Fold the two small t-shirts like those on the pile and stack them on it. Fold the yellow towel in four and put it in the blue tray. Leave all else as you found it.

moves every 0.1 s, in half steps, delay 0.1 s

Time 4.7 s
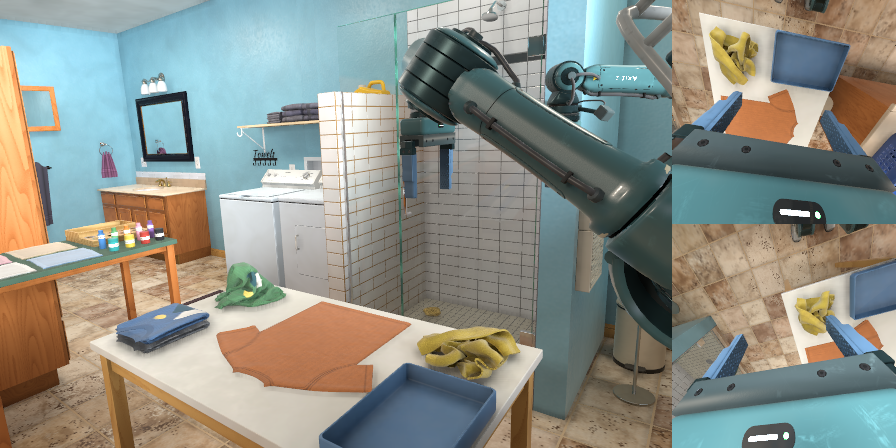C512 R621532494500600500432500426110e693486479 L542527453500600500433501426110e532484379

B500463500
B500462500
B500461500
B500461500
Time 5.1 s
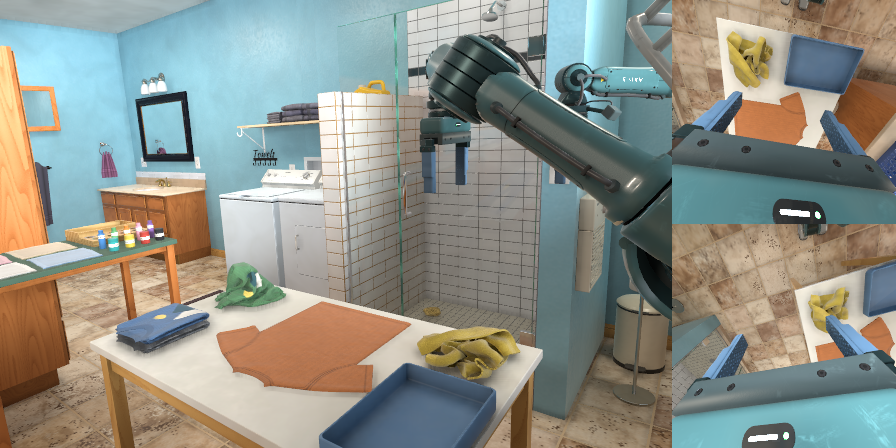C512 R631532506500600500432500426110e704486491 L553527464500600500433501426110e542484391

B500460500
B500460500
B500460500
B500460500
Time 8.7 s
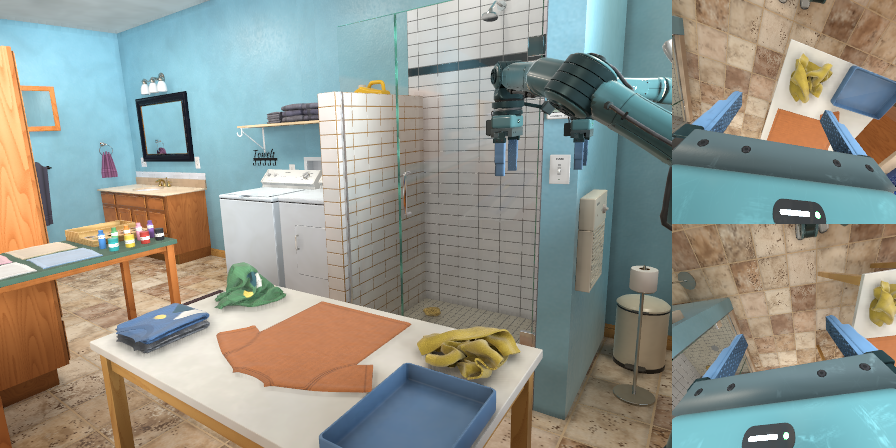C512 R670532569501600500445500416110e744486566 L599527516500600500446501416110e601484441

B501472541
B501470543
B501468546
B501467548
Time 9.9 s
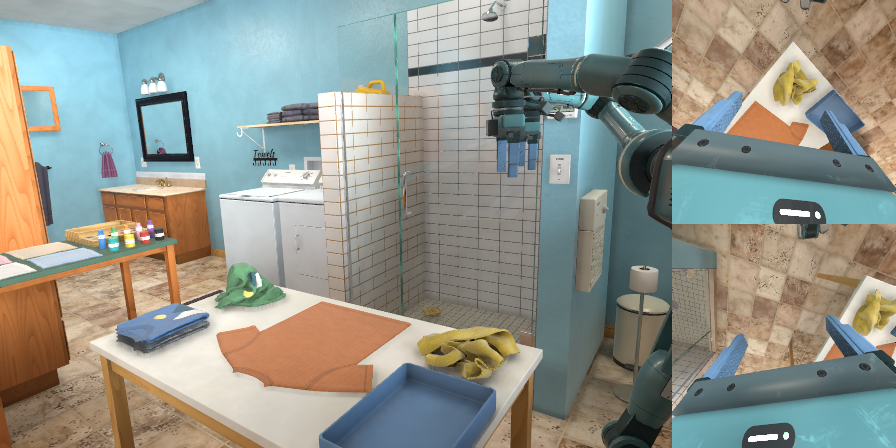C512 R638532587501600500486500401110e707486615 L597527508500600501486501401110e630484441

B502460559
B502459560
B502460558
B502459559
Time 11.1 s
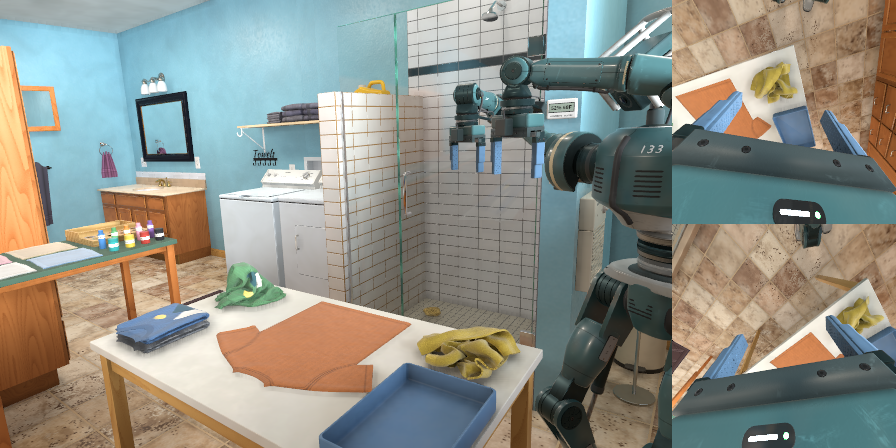C512 R594532588501600500537500407110e639486647 L598527499500600501538501407110e660484458

B502464552
B502465549
B501467547
B501468546
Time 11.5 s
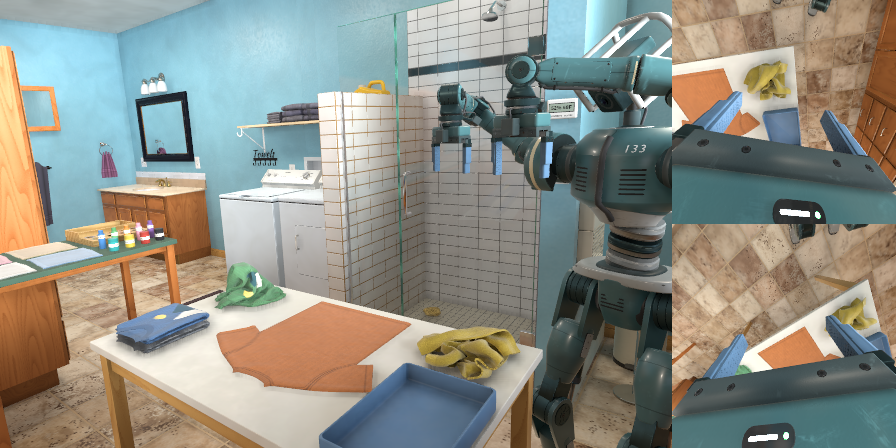C512 R582532584501600500551500414110e617486649 L599527497500600501552501414110e667484466

B501470544
B501472541
B501473540
B501474537
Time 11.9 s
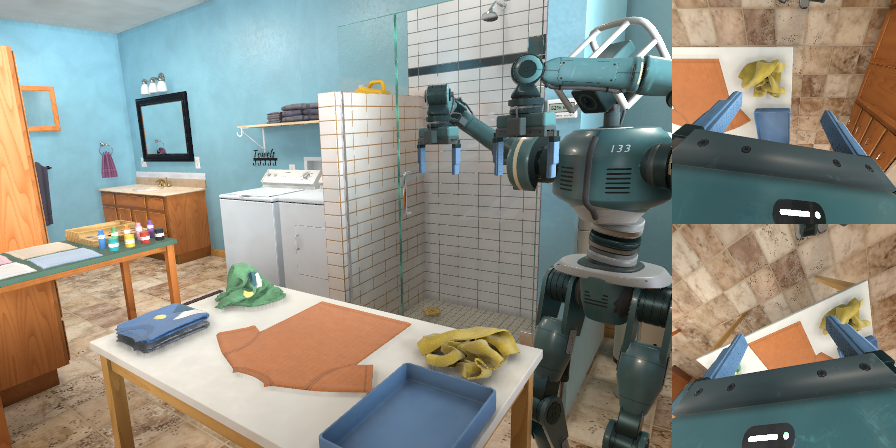C512 R572532579501600500562500422110e598486648 L600527495500600500563501422110e672484473

B501476534
B501478531
B500480528
B500482526
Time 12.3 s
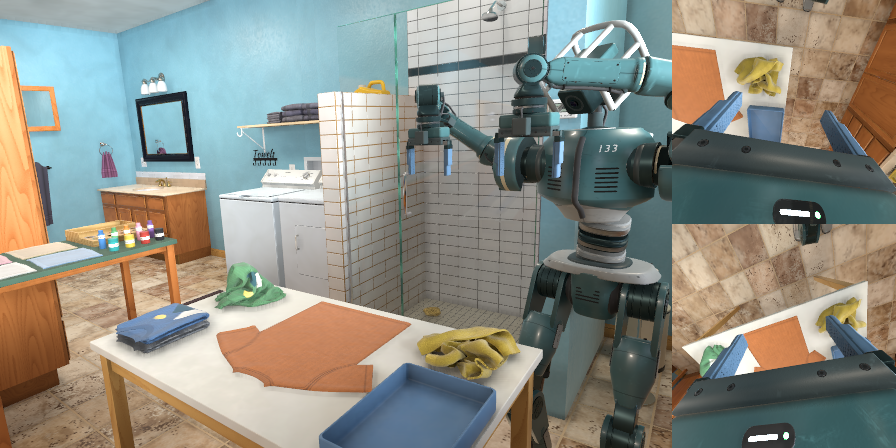C512 R564532574501600500570500428110e583486646 L601527493500600500570501429110e675484479

B500485523
B501487520
B500488516
B500490513
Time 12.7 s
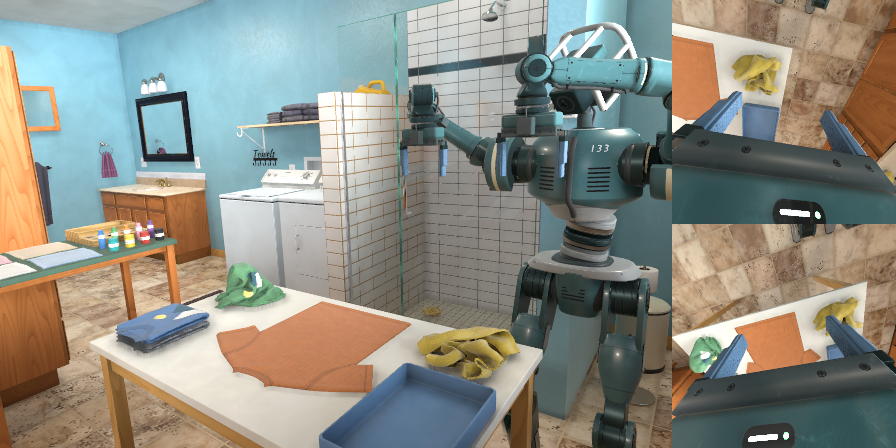C512 R560532570501600500575500434110e574486643 L602527492500600500575501434110e677484483

B500493511
B500496507
B500498504
hold
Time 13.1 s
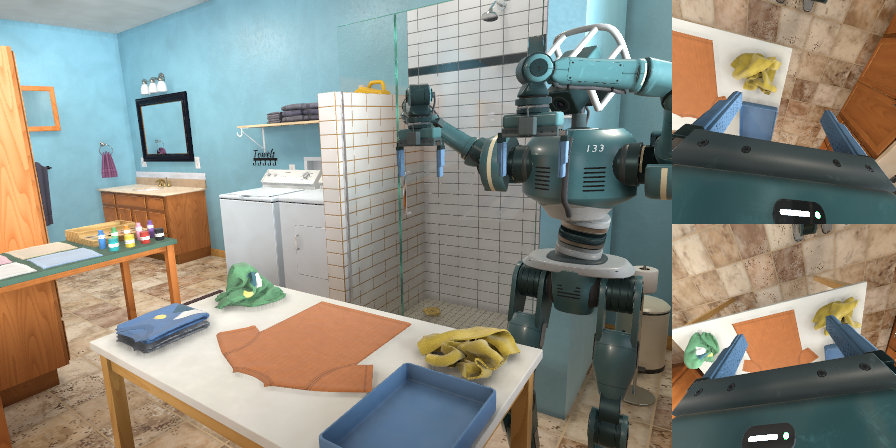C512 R558532569501600500577500436110e569486642 L603527492500600500577500437110e677484485

hold
hold
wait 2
B501498500
B502495500
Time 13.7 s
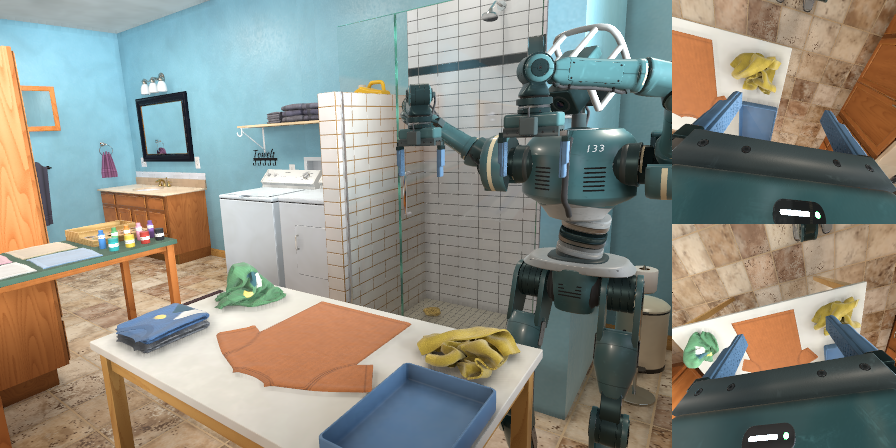C512 R558532568500600500577500436110e569486642 L603527492500600500578500437110e677484485

B504491500
B505489500
B506486500
B507484500
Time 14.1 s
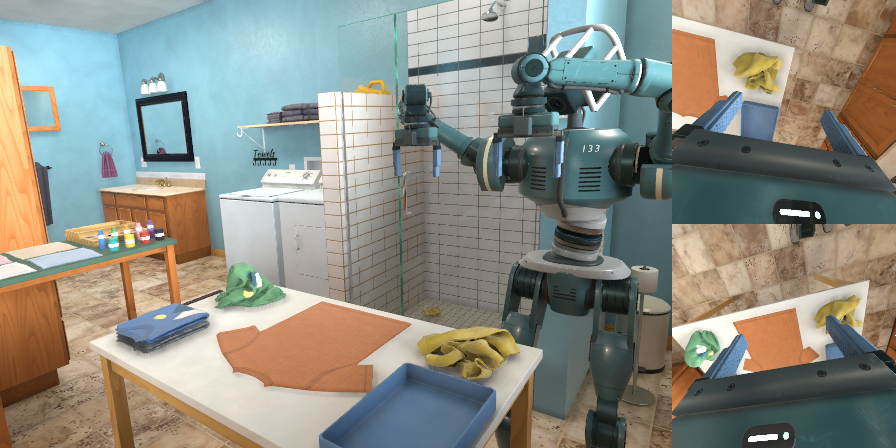C512 R554532569500600500577500436110e565486643 L600527493500600500578501437110e674484486

B509481500
B510478500
B511476500
B511474500
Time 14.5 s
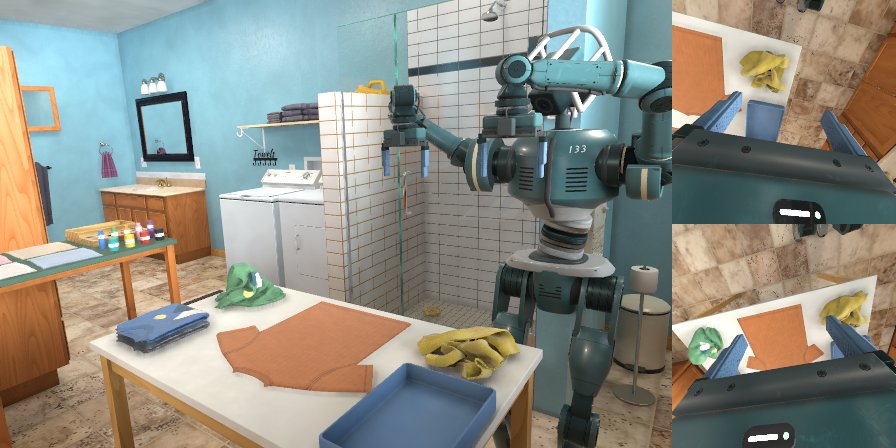C512 R546532571500600500577500436110e557486645 L591527495500600500578501437110e665484489

B512472500
B513469500
B514468500
B515466500
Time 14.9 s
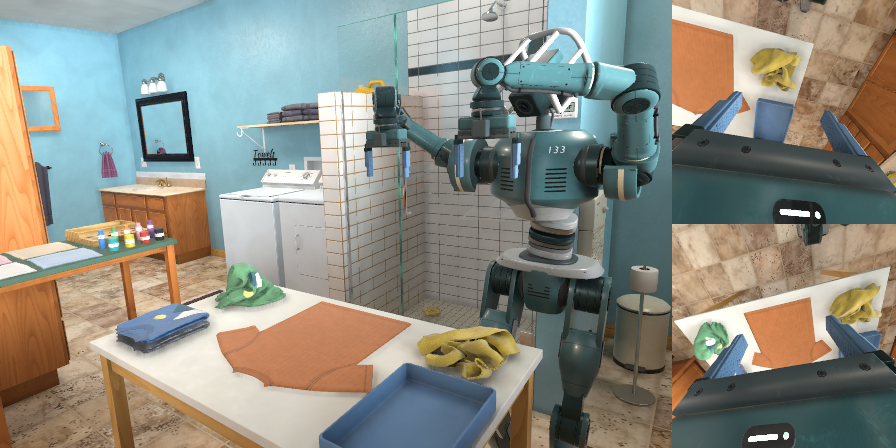C512 R533532575500600500577500436110e544486648 L579527499500600500578501437110e653484492

B516465500
B517463500
B517463500
B517462500
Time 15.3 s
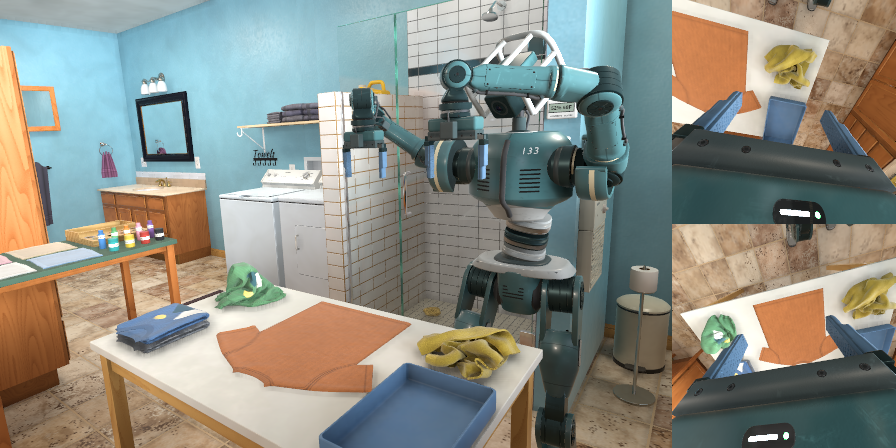C512 R517532579500600500577500436110e528486653 L563527503500600500578501437110e637484496

B517460500
B517460500
B518459500
B518460500
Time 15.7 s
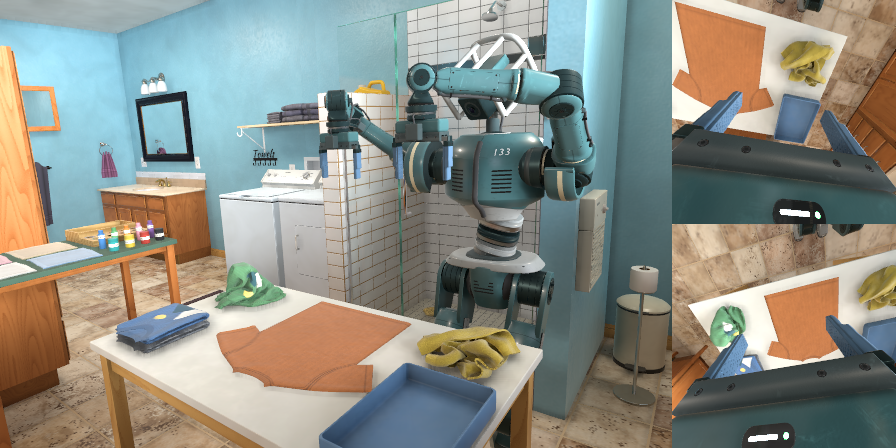C512 R499532584500600500577500436110e511486658 L545527508500600500578501437110e619484501

B518460500
B518461500
B517461500
B517462501
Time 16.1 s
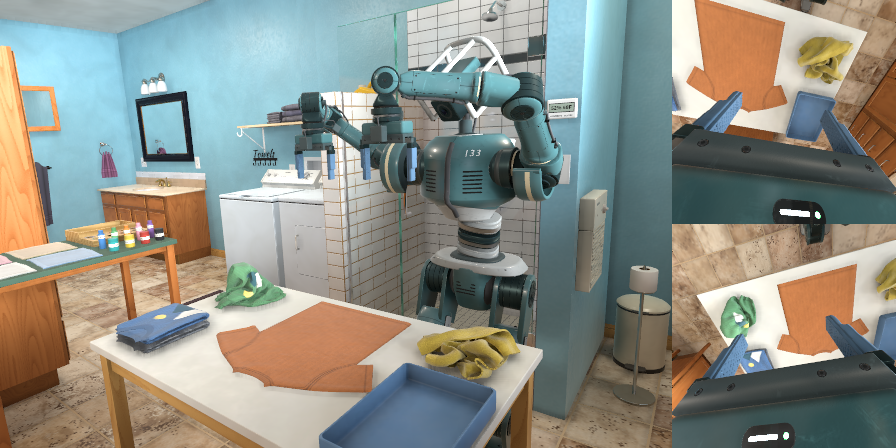C512 R481532589500600500577500436110e492486663 L526527513500600500578500437110e601484506

B517463501
B516463500
B515464499
B515466500
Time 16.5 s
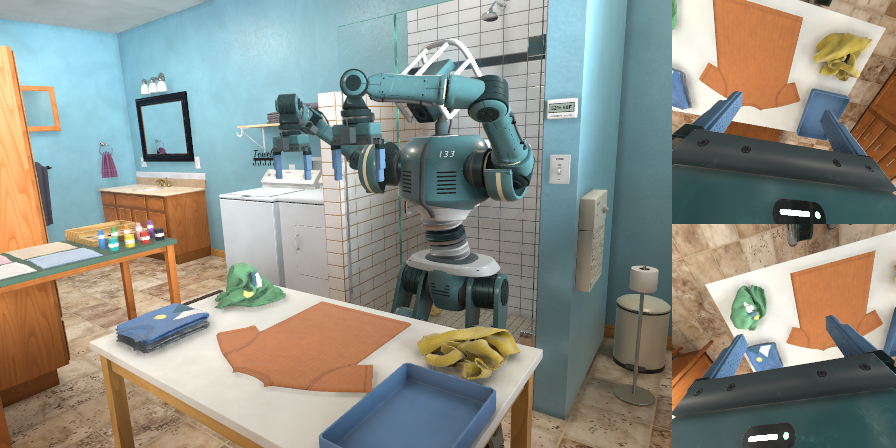C512 R464532594500600501577500436110e475486667 L509527517500600500578501437110e584484511

B515468500
B514470500
B512472500
B511474500
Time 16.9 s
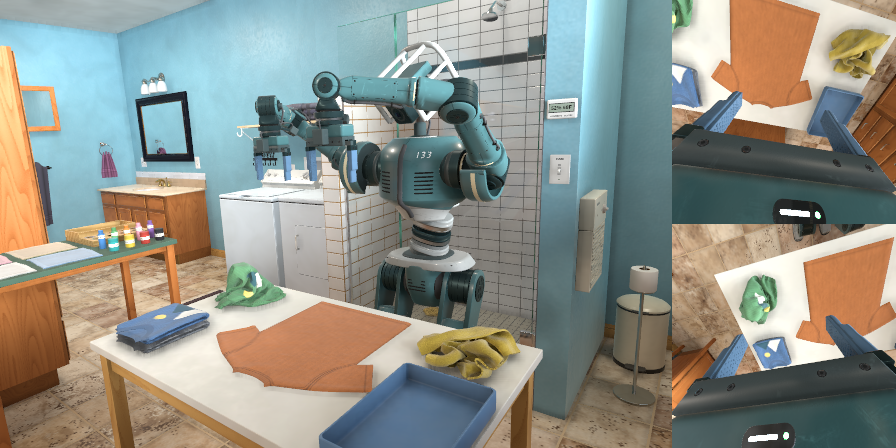C512 R449532598501600500577500436110e460486671 L494527521500600500578500437110e569484515

B510476500
B510478500
B509481500
B507484500
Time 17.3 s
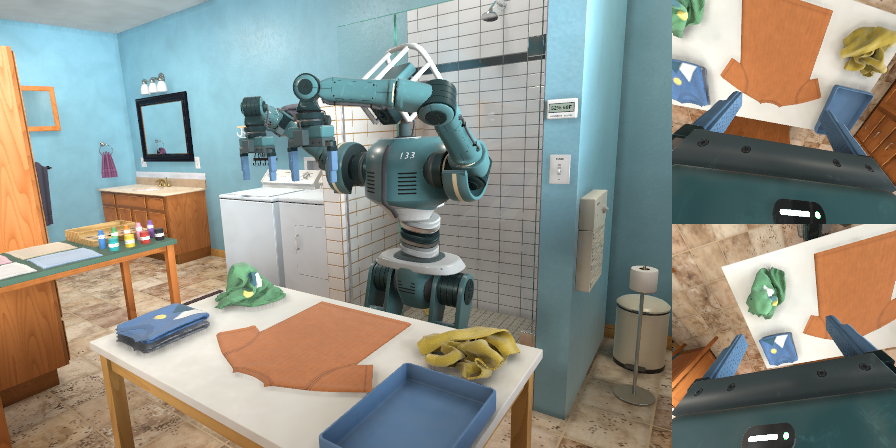C512 R438532601500600500577500436110e449486674 L483527525500600500578500437110e558484518

B506486500
B505489500
B504492500
B502495500
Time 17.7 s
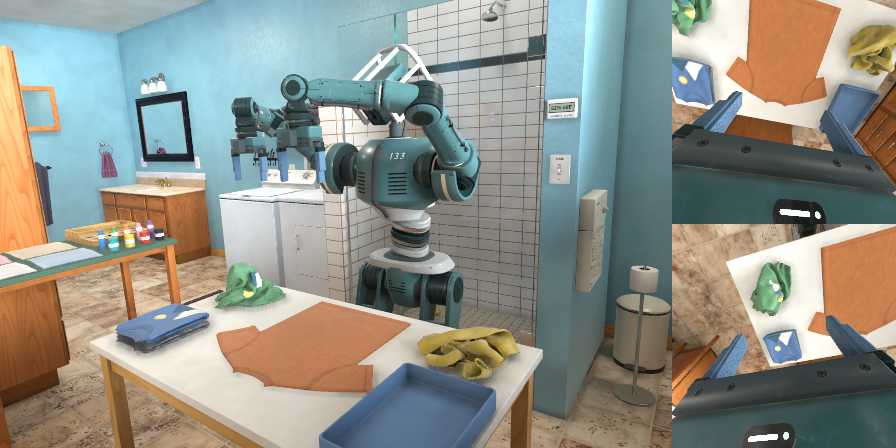C512 R431532603501600500577500436110e443486676 L477527526500600500578500437110e551484520

hold
hold
hold
hold
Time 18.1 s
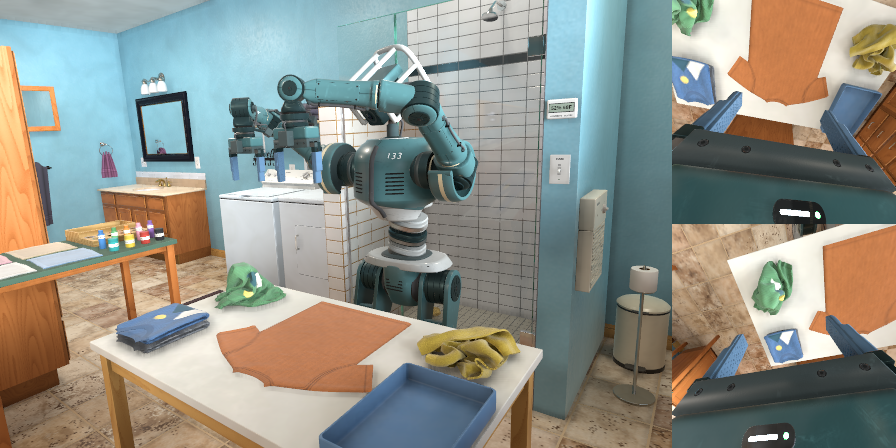C512 R430532603501600500577500436110e441486676 L475527527500600500578500437110e550484520

hold
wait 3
R502502499499502498500
R505504496495508493500
R508506493490516487500
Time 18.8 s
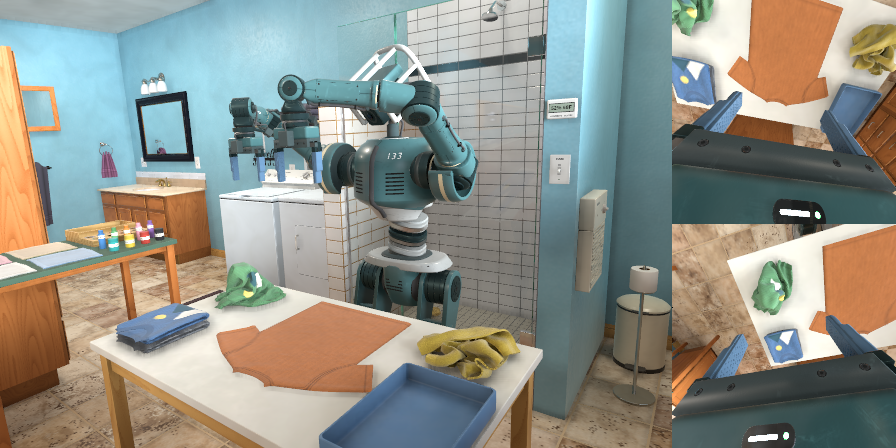C512 R430532603501600500577499436110e441486676 L475527527500600500578500437110e550484520

R511508489485522480500e500514515
R513508484481528475500e499516520
R517506478478536468500e496524523
R519504473475542460500e495532526
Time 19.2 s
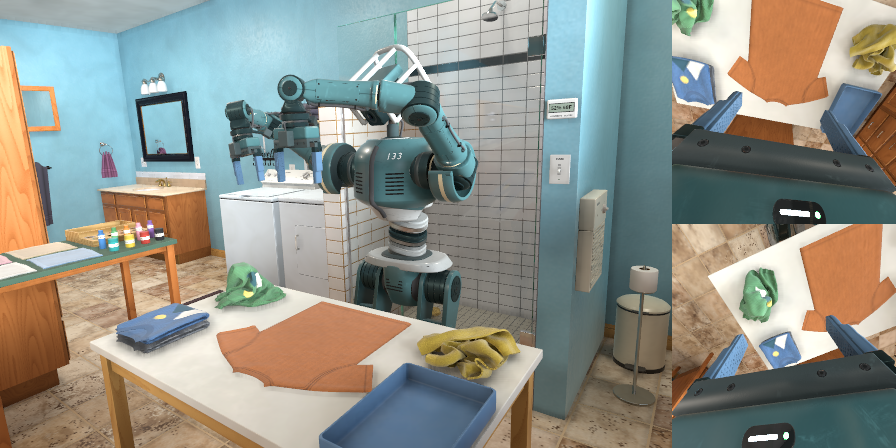C512 R432533601514598489565483426110e441490679 L475527527500600500578501437110e550484520

R519498467474550450500e493540526
R516490459472556442500e493544526
R510482455473560433500e493548526
R502472452476564424500e490558523
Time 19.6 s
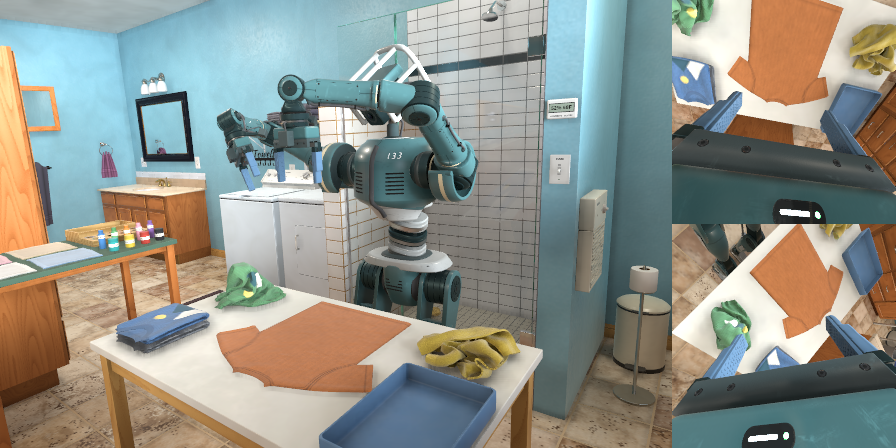C512 R436533593538584462523452415110e439497685 L475527527500600500578501437110e550484520

R490462448479566411500e489562522
R475456448481566398500e490566519
R458454448485564387500
R439456451489560375500
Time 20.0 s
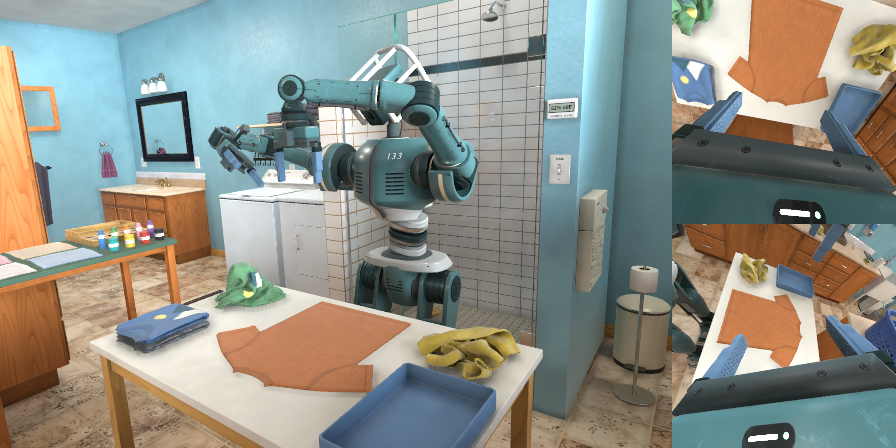C512 R434526583553545428449449431110e438510690 L475527527500600500578501437110e550484520

R419466455491554366500
R405486456494546356500
R393512453498538346500e483590483
R391544449502528340500e482590471
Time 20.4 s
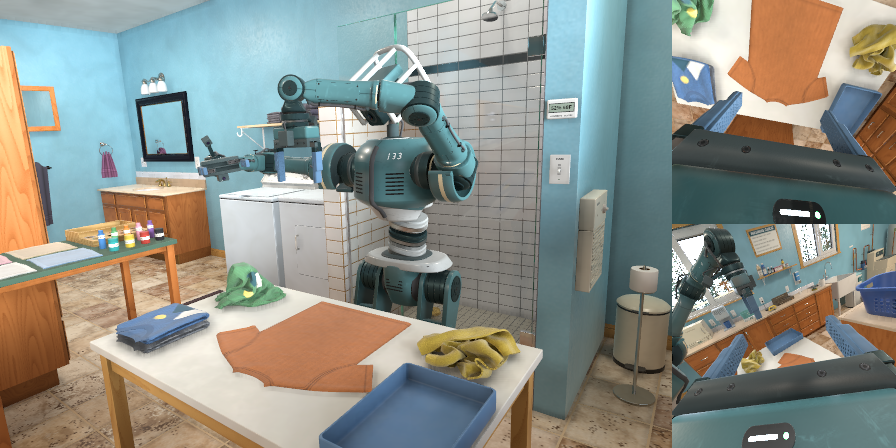C512 R418519573535492407410524464110e435526690 L475527527500600500578501437110e550484520

R402574443503518335500e482580460
R419610433506512332500e487578456
R449640421511506330500e487572445
R486662411517502332500e485562437
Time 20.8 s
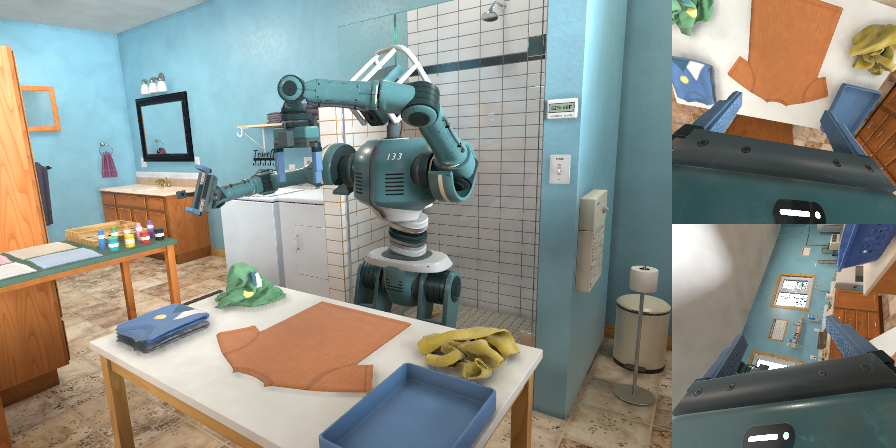C512 R398535560496476403490597477110e431544682 L475527527500600500578500437110e550484520

R526678403522500336500
R563684404532500343500
R580674414543502360500e485532415
R575648433553506390500e484510416
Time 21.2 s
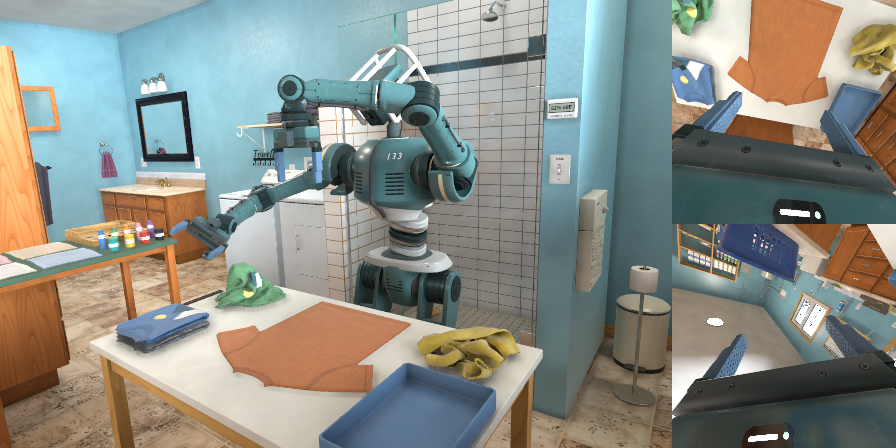C512 R402572540483510402588546489110e428557667 L475527527500600500578500437110e550484520

R550614458556510426500e485496424
R532586478556510447500e485486431
R521568494557512460500e486476432
R516552502558512468500e488470432
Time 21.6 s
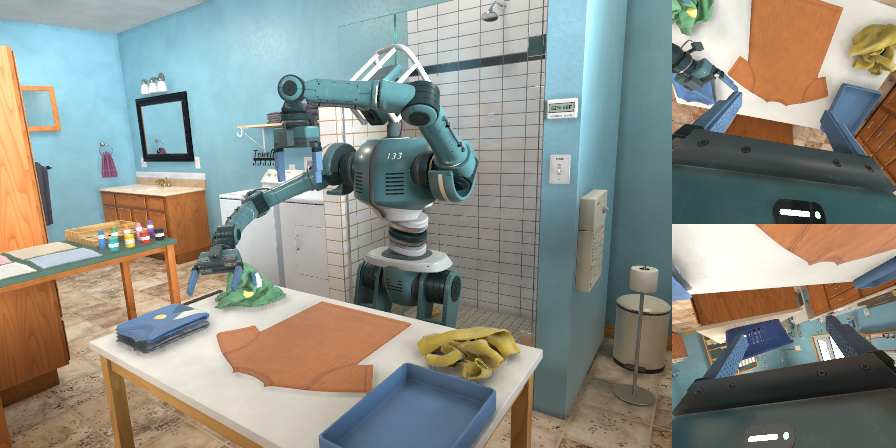C512 R414598530496553416599488488110e425557650 L475527527500600500578500437110e550484520

R513538512555514476500e491468439
R512526519552516479500e493466445
R508514525550516484500e495464450
R503504529547516488500e497464449
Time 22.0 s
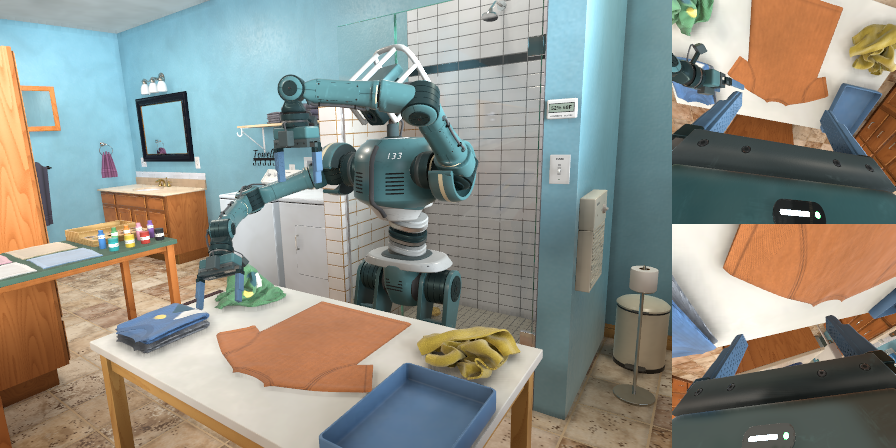C512 R417607532503583444592476470110e423551637 L475527527500600500578500437110e550484520

R499496530543516494500e499462460
R497488531539518495500e500462461
R497482531535516497500e501464465
R497478529532514500500e503468469
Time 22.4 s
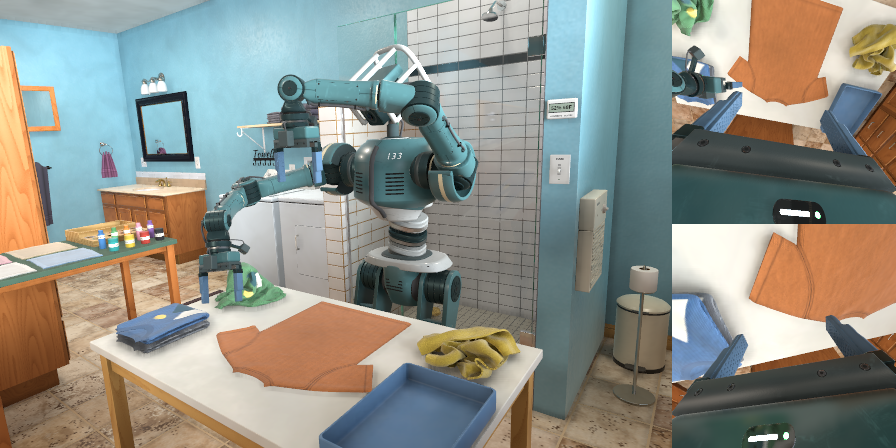C512 R417606538503596472586483452110e423543628 L475527527500600500578500437110e550484520

R495478526529514501500e503468471
R496480521524512501500
R496480517518510501500
R497484514513508501500
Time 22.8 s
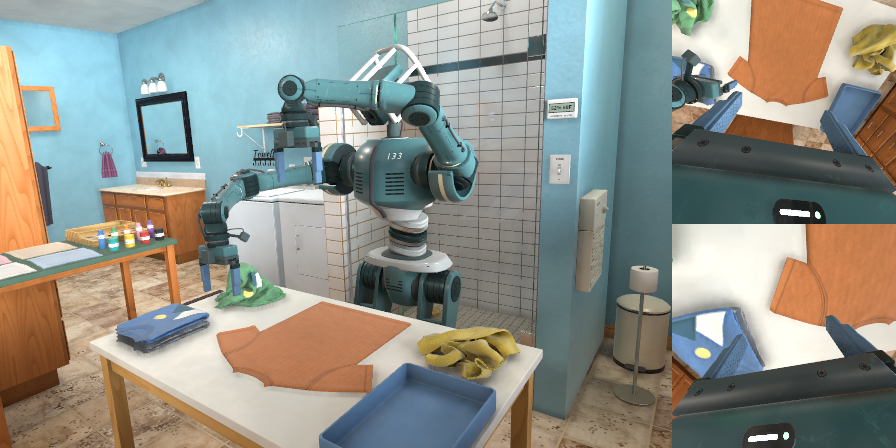C512 R416601544501600493580495441110e423536622 L475527527500600500578500437110e550484520

R497490510509506501500
R498494505504502500500
hold
hold
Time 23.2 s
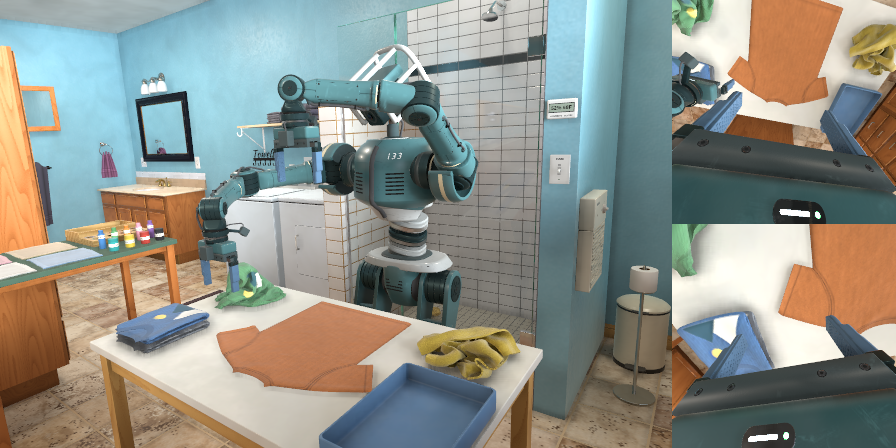C512 R416599546500600500578500437110e424534620 L475527527500600500578500437110e550484520

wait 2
L499502503500498500500
L498506505503494501500
L496510510504490500500
L494512513506488500500
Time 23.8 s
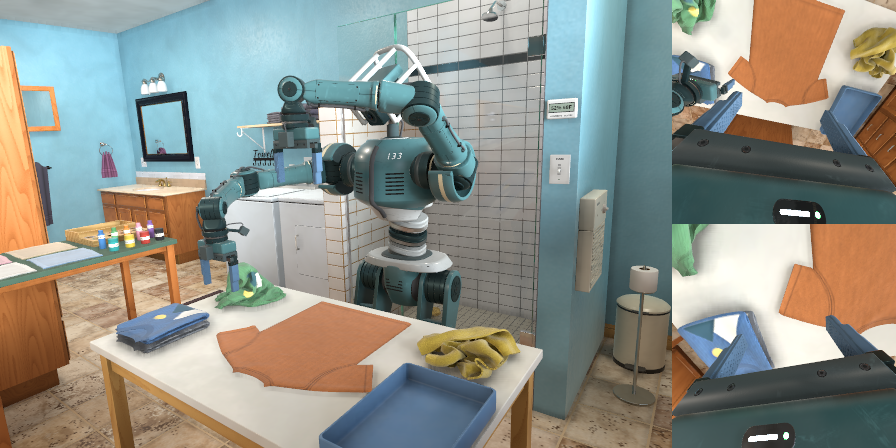C512 R416599546500600500578500437110e424534620 L475528528499600502579501439110e550484520

L491516516509484501500
L490518519509480501500
L490520523511476500500
L490524528513474499500
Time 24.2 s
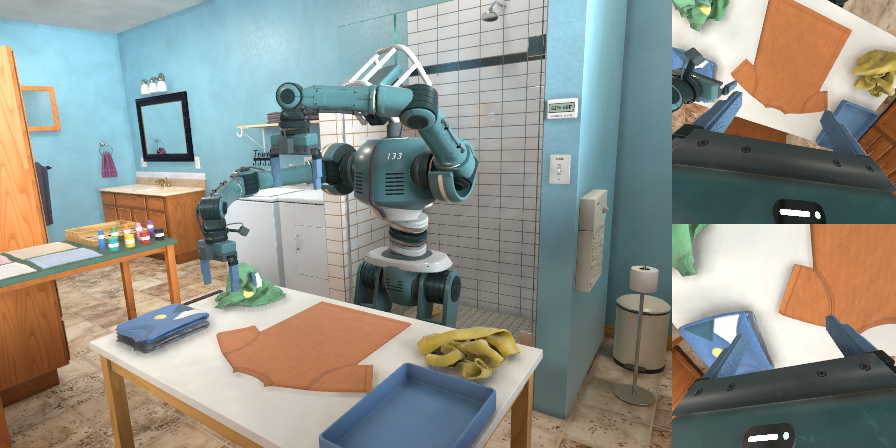C512 R416599546500600500578500437110e424534620 L473531531499600508587505450110e549486520

L489528530516470498500
L488530535517466495500
L488530539517462495500
L487530542519460493500
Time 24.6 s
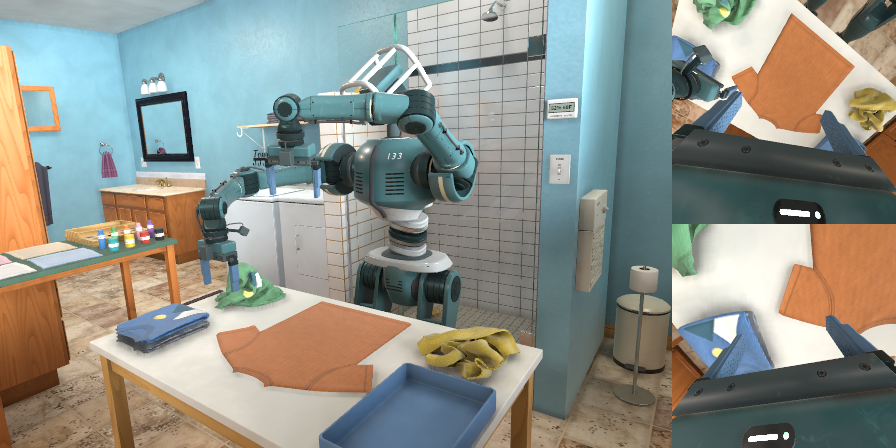C512 R416599546500600500578500437110e424534620 L471537538498598519596507473110e547489519

L488532546522456491500
L488532550523452488500e490512497
L487534555526448483500e489512500
L486534557527446481500e487518499
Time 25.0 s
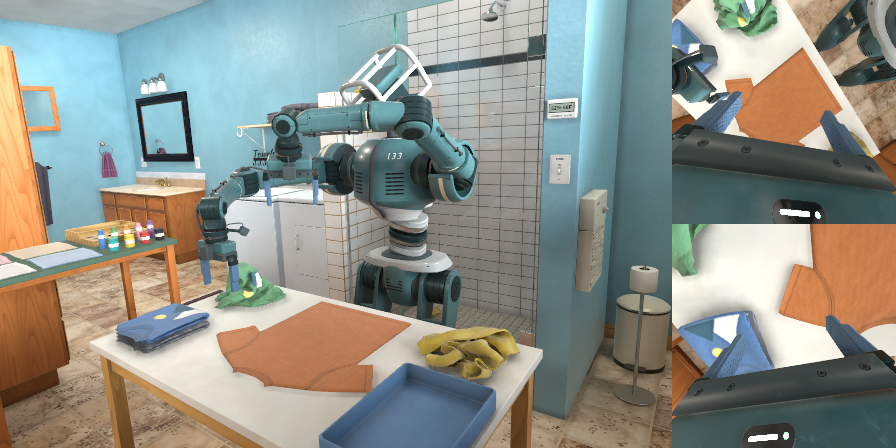C512 R416599546500600500578500437110e424534620 L468544549497594534600501507110e545492518

L484534562529444480500
L478536569530442479500
L474538580532440477500
R500500500 L468538593533438476500
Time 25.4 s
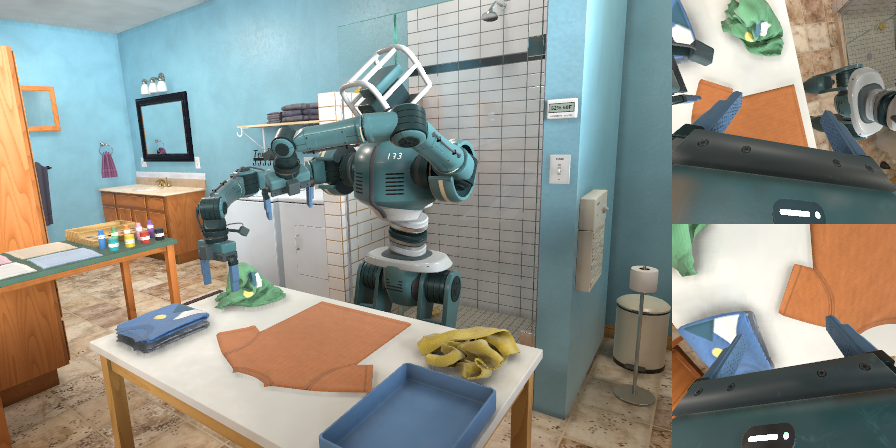C512 R416599546500600500578500437110e424534620 L464551563493585552587480545110e542496518

L462538604538436476500
L460538609542434477500
L462534608544436476500e475540503
L467526606545438473500e474540506
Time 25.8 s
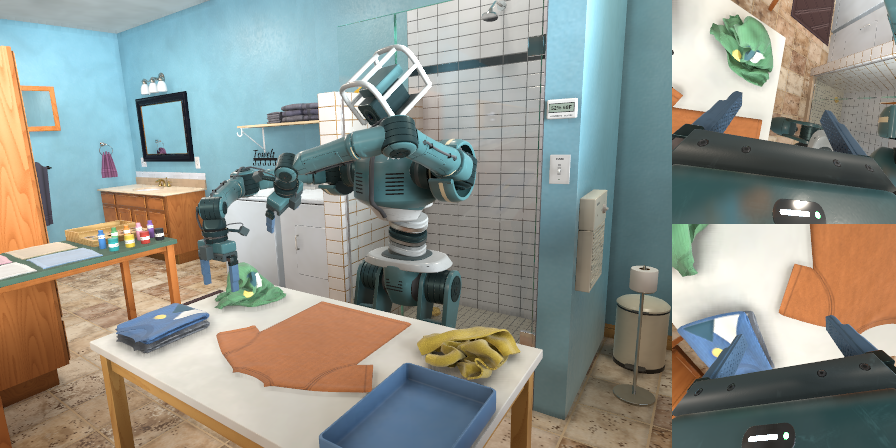C512 R416599546500600500578500437110e424534620 L456560585479570568552449569110e536502519

L473520604548436470500e474536510
L479518597551436467500e475536512
L485514590554438463500e477538512
L489512580555440461500e477538513
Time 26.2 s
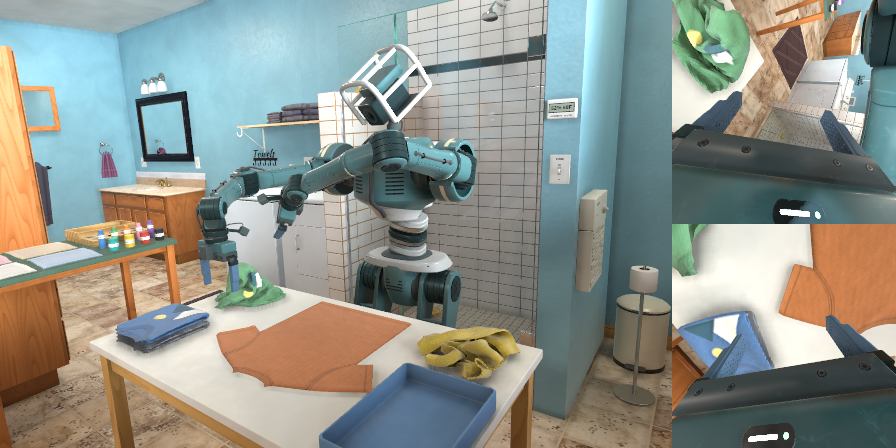C512 R416599546500600500578500437110e424534620 L451564606460551576505418557110e531510521

L495510573558442457500
L499510563558442457500
L504510552559444455500e481536516
L508510542559446455500e481534518
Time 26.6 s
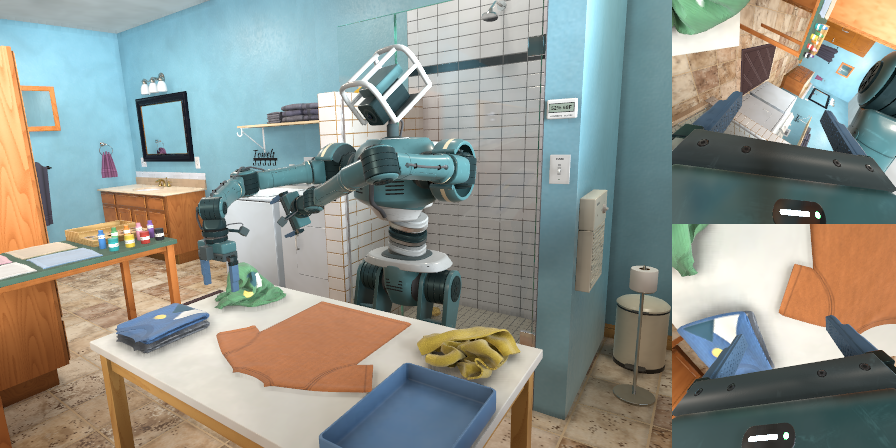C512 R416599546500600500578500437110e424534620 L450566622441535573460409510110e526518525

L507508527562444456500e482534520
L502508510565440452500e484538519
L490508485565434452500e489540511
L472512453564424451500e496544506
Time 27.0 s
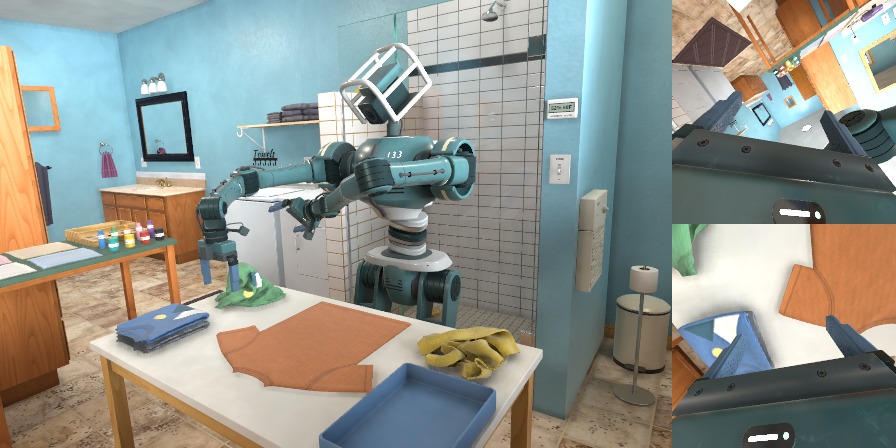C512 R415598546500600500578500437110e424534620 L451568626423527558441437450110e522526529

L466524425563418447500e499540503
L470534409557418445500
L487548408549422446500
L504552414543428446500
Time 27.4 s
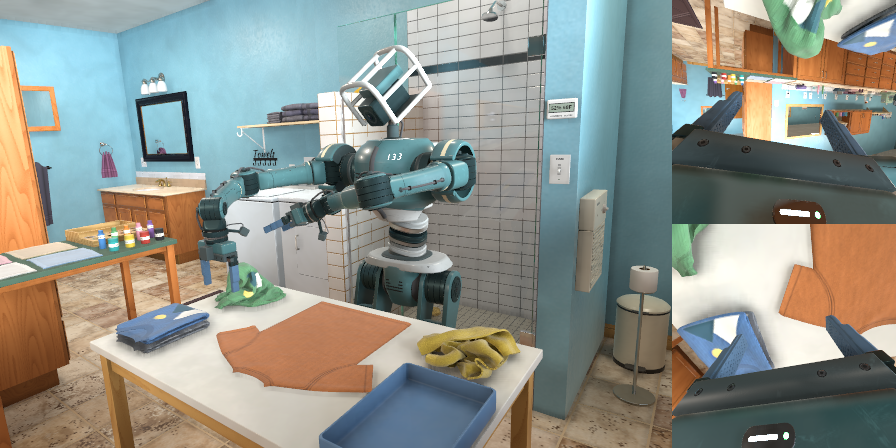C512 R416599546500600500578500437110e424535620 L445574610412543523471490405110e522535529

L521560425539434446500e507530497
L535560436533440448500e509530496
L549556450529444448500e508530499
L558550462525450449500
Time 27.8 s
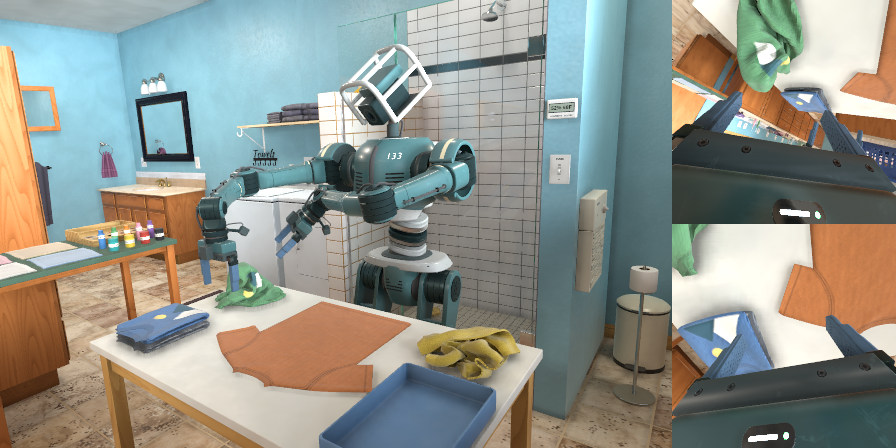C512 R416599546500600500578500437110e424534620 L451586595430572500520519404110e524543528

L561544469520456453500
L562538477517462457500
L563528485515466457500
L560520489512472461500
